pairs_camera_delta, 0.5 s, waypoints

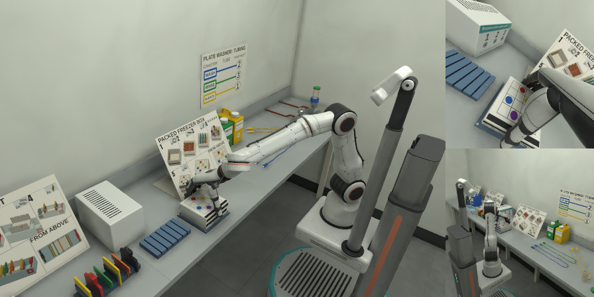R -82 231 1348, -8 86 50, -79 -36 49, 136, tips 21 -22 173, 30 151 176, 6 148 179, -18 147 172, -39 142 149. Base. Camera 945, 4 -86 -50

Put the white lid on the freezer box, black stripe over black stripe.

position x=+0 y=+1 z=+0 rotation rx=+0.1 ry=+0.0 rz=+0.0 thumb thumb_x=+1 thumb_y=-7 thumb_z=-5 index index_x=+0 index_y=+9 index_z=-5 middle middle_x=+0 middle_y=+11 middle_z=-6 ring ring_x=+0 ring_y=+13 ring_z=-4 little little_x=+0 little_y=+11 little_z=-7 | base forward=+0 left=+0 turn_left=+0.0
